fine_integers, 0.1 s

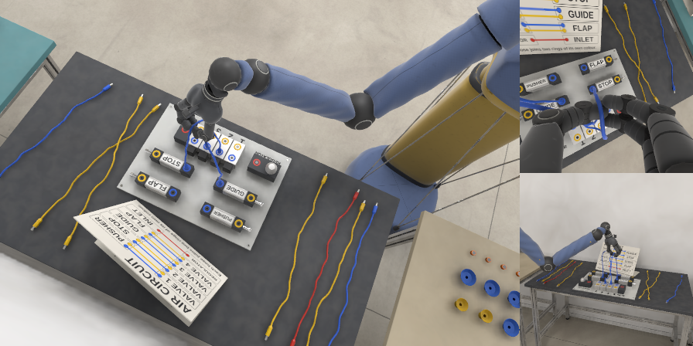R 731 -834 285, 30 -25 -92, -28 -95 17, 0, tips 0 -8 158, 15 3 159, -15 3 159. Base. Camera 1056 -482 1251, -32 -10 -94, -56 82 10
73075,-83352,28480,28584,-3635,4887,0,0,-828,15780,1517,329,15947,-1517,325,15944,0,0,0

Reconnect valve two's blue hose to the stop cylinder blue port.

73496,-83282,28713,28589,-3637,4899,0,0,-457,15571,1517,-44,15746,-1517,72,15802,1,-7,-1
